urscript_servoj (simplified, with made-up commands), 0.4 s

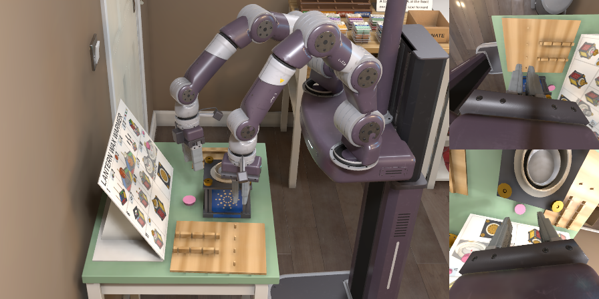R joints -25 45 14 72 9 53 -2, 485 45 148, -10 9 -99, -36 92 12, 54. L joints 14 10 27 111 1 33 -121, 375 266 184, 0 -1 -100, 96 -28 0, 13. Torso joints 752. Base. Camera 552 1551 1213, -9 -82 -56, -100 9 1
right: servoj([-0.4449, 0.7805, 0.2451, 1.2540, 0.1597, 0.9167, -0.0345])
right: rq_move(110)
left: servoj([0.2444, 0.1722, 0.4626, 1.9434, 0.0149, 0.5674, -2.1098])
left: rq_move(221)
set_torso([0.752])
set_base([0.000, 0.000, 0.0000])

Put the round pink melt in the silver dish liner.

right: servoj([-0.4178, 0.8736, 0.2377, 1.1941, 0.2010, 0.9049, 0.3785])
set_base([0.000, 0.000, 0.0002])
